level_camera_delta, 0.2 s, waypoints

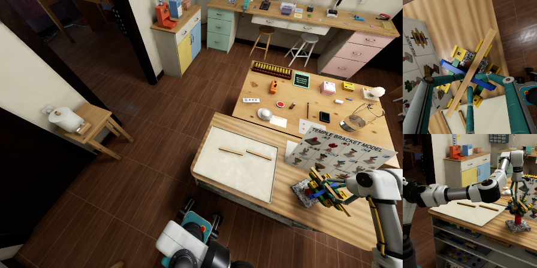R 644 741 79, 7 100 2, -94 7 -34, 31, tips 0 -23 200, 19 11 199, -19 12 199. Base. Camera 933, -1 88 48, 100 1 0

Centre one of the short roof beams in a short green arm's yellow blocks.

R500488500499500502501t500500500i500500500m500500500 B500500500
